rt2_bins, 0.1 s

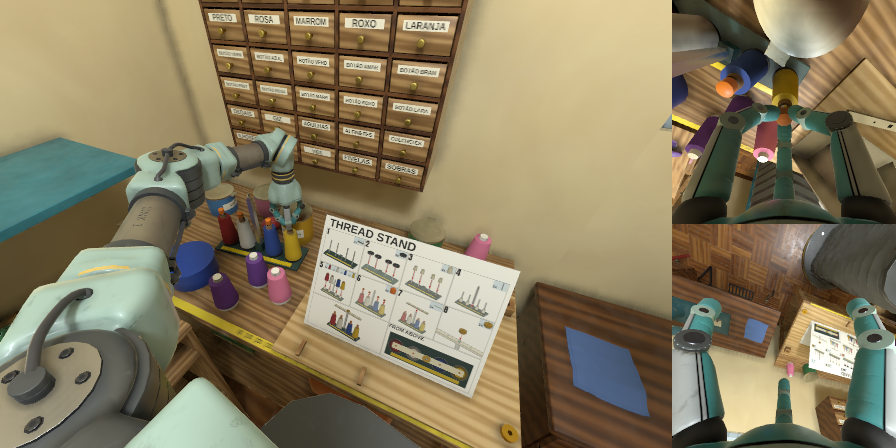R 336 -337 1405, 0 0 -100, 0 100 0, 142, tips 0 -82 147, 71 41 147, -71 41 147. L 542 527 1000, -2 1 -100, 96 -26 -2, 12, tips 0 14 145, 12 -7 145, -12 -6 146. Base. Camera 96 49 1536, 63 43 -65, 57 -82 0

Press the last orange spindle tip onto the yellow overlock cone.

0 128 128 128 128 128 128 0 128 128 128 128 128 128 128 128 128 128 128 127 128 128 128 255 128 128 128 128 128 128 128 128 128 128 128 128
